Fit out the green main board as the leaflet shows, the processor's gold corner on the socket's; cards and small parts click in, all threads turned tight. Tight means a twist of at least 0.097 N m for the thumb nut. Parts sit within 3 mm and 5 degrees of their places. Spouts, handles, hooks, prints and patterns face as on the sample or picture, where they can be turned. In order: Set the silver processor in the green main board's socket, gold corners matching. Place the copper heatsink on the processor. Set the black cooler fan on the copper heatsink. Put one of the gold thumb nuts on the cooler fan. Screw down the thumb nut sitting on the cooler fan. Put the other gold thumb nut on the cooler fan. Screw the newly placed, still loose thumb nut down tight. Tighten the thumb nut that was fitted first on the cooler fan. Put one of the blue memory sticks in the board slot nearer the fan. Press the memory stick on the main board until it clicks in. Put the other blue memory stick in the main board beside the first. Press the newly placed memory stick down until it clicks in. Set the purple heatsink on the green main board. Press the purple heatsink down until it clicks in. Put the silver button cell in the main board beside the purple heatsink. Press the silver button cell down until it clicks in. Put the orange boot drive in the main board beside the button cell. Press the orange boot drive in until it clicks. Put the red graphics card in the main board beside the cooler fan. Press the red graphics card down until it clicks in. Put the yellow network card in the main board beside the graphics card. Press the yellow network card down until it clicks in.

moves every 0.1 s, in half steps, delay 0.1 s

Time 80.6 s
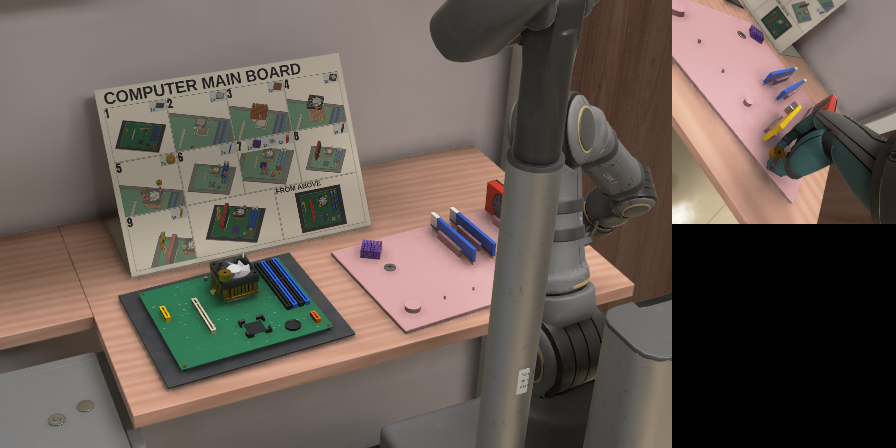C532 R588741600500600500441500581007t512525605i513553606m505537563e564648534

Rt501509497i501491497m500500497
Rt501511496i502489496
Rm500500497
Rt501511497m500500497
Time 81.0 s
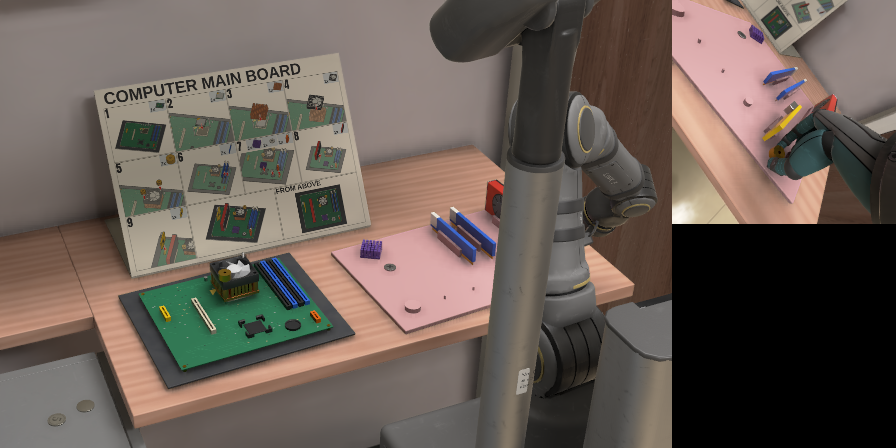C532 R588741600500600500441500581006t513526604i513552605m505537561e564648534

hold
Rm500500497
hold
hold
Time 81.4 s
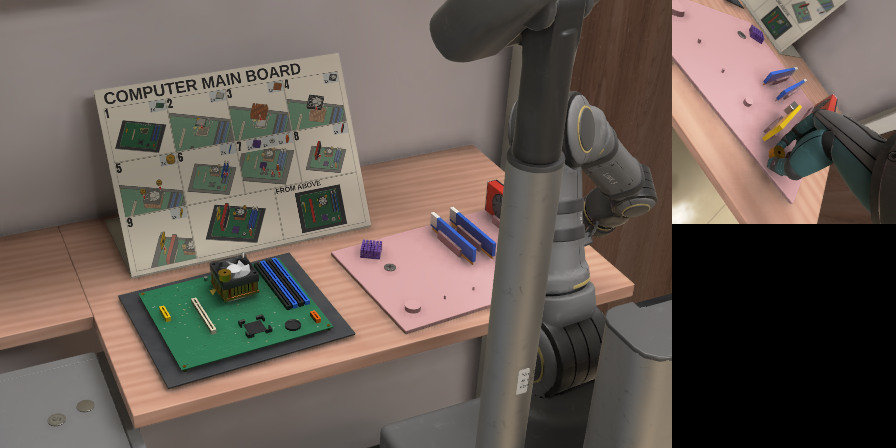C532 R588741600500600500441500581006t512526604i513552605m506537557e564648534

R500486500m500500498
R497470500e501492476
R487440501500498500500e509480447
R468420499500492500500m500500498
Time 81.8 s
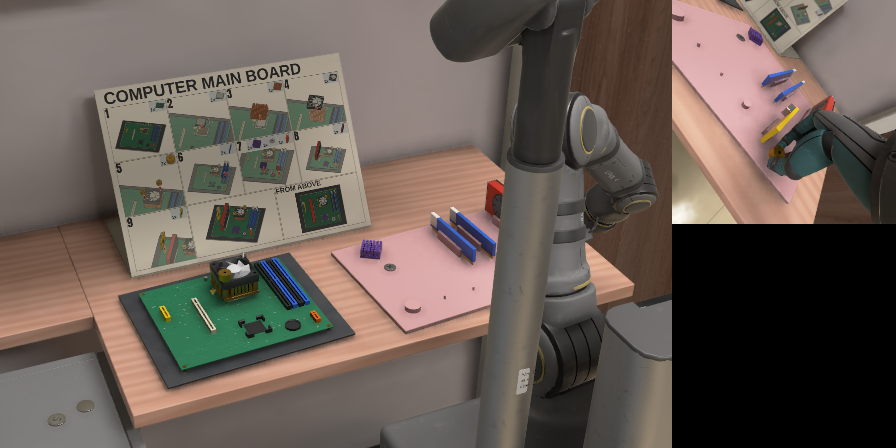C532 R588739600500600500441500581006t512526604i513552605m506537555e564647533

R431422496500484500500
R398440494500474500500
R369464493500468500500
R359480493500464500500
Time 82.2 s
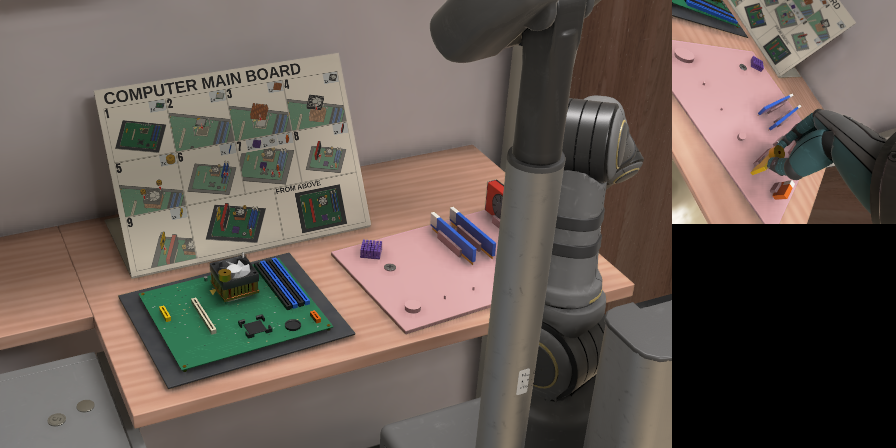C532 R576727599500600500434500575006t512526604i513552605m506537553e570644519

R353488491500464500500
R353492491500462500500
R353492491500462500500
R353492491500462500500
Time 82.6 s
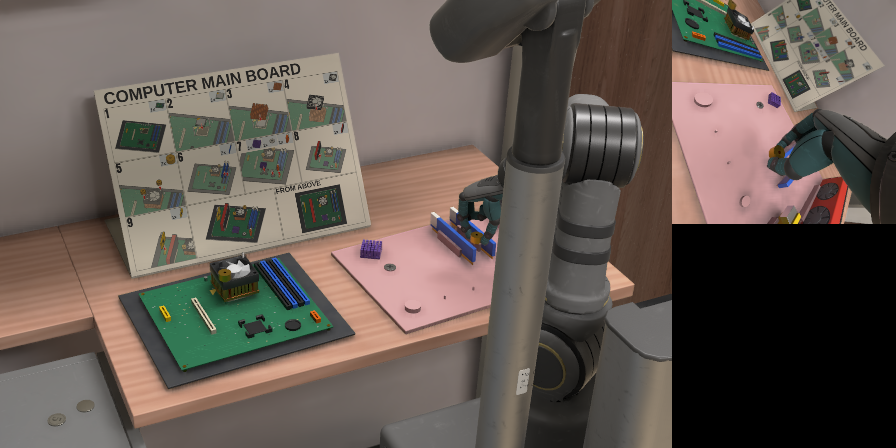C532 R553725598500600500420500560006t512526604i513552605m506537553e573643515

R353492491499464502500
R353492491499464502500
R353494491499462502500
R353494491500462500500
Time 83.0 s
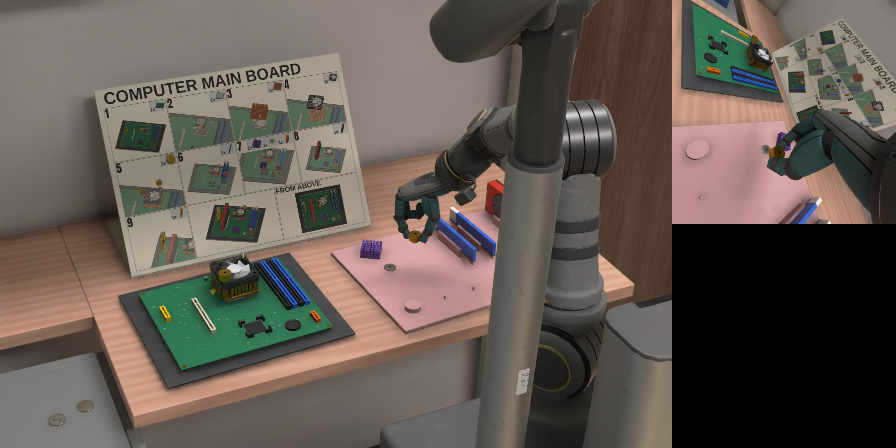C532 R529724596501600500409501542006t512526604i513552605m506537553e566643518

R353494491502462501500e421520527
R354492492502462501500
R354492492500462503500
R354492492499462502500
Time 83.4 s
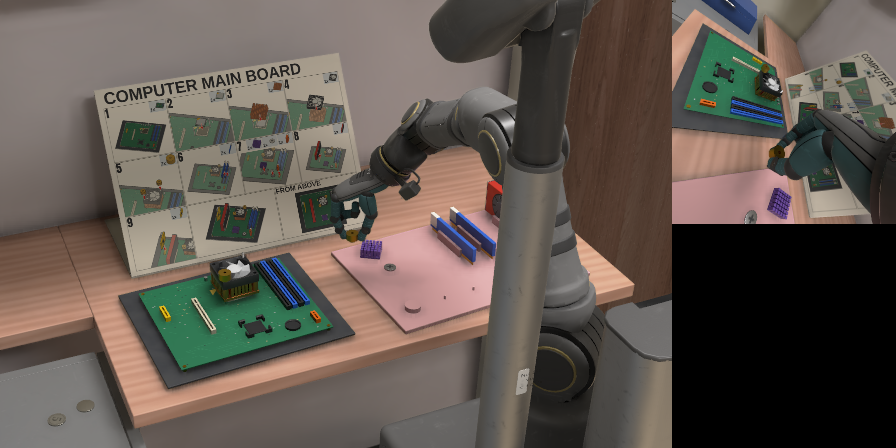C532 R507723595501600500403501524006t512526604i513552605m506537553e554646522

R354494492499464502500
R354494492499466502500
R362498493500472503500
R376504493502478501500
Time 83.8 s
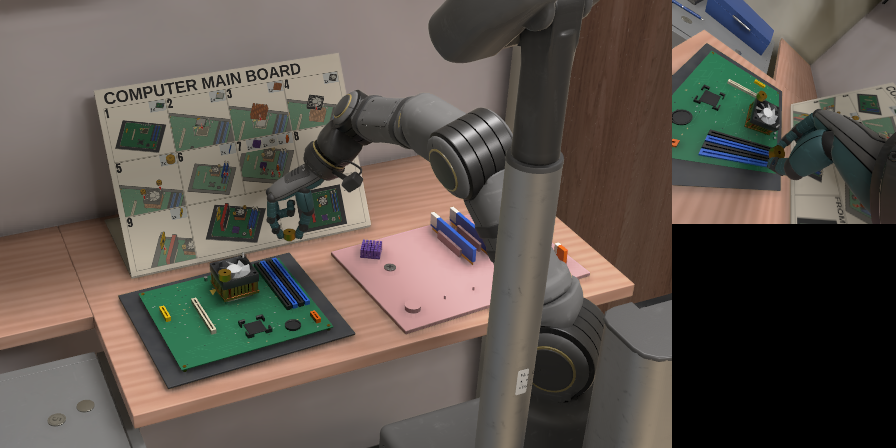C532 R480722593501600500400501501006t512526604i513552605m506537553e541653528

R410514494
R445520497
R478518499
R494510501499500502500
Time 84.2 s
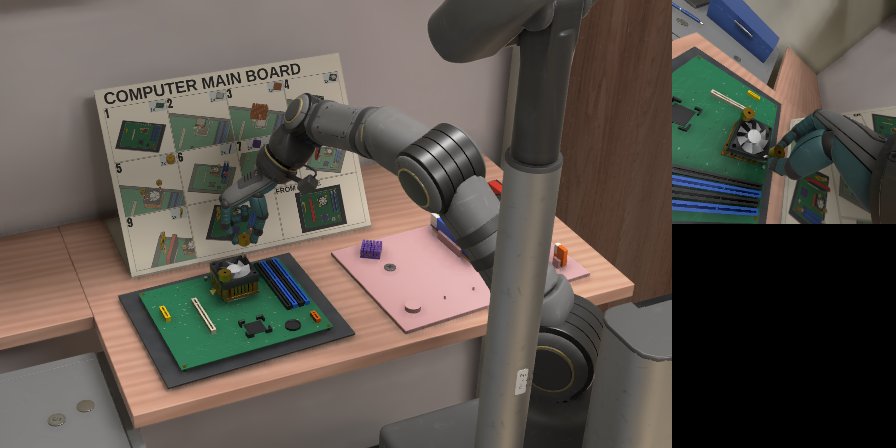C532 R465724592501600500400501493006t512526604i513552605m506537553e532660532

hold
Rt502511497m500501499
hold
R502498501
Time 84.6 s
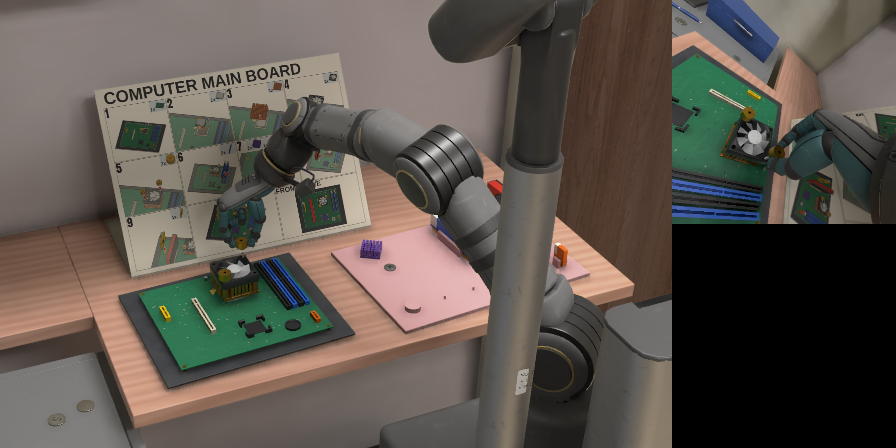C532 R465725592500600500400500493006t513526604i513552605m506537553e531661532

hold
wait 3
R504500501
R504504501
R506508502
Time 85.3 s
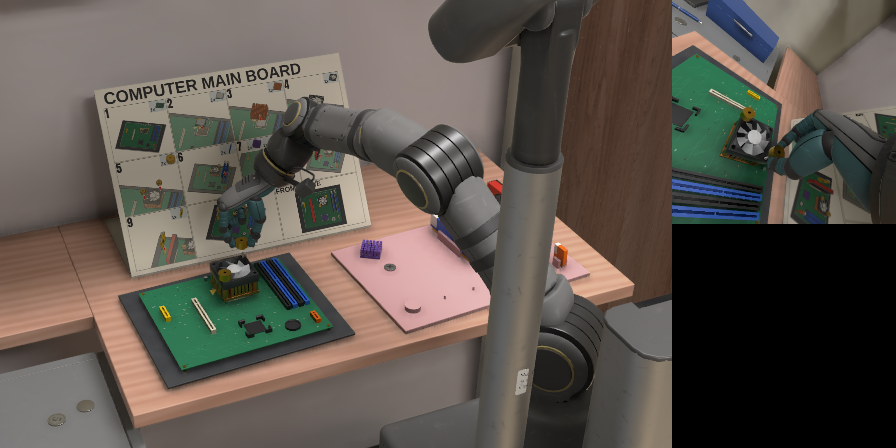C532 R465725592500600500400500493006t513526604i513552605m506538552e531661532

R504510501e494504498
R503510502
R502510501
R500510500
